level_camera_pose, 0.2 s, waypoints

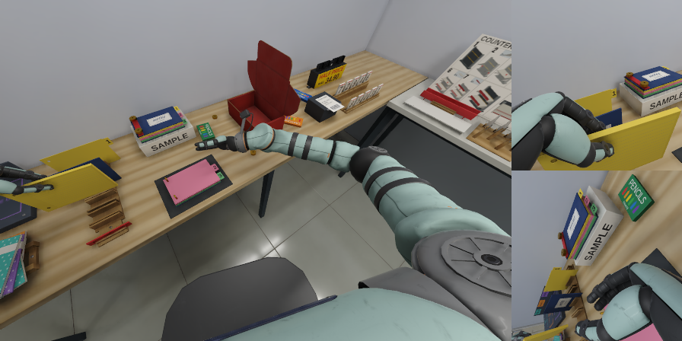R -158 396 362, -87 -22 -44, -45 71 54, 23, tips 12 21 105, 18 57 106, 4 57 105. L -475 362 200, 49 80 35, 58 0 -82, 2, tips 12 -30 105, 19 -44 106, 4 -46 105. Base. Camera 546, 3 82 57, 100 -4 0
R461599340413478456455571554023t500500500i500500500m500500500 L381591300549580535558500418002t500500500i500500500m500500500 B500500500

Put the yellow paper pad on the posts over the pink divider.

R461599340413479456455571554023 L382579300550580534558498418000t502484494i498511495m500504498
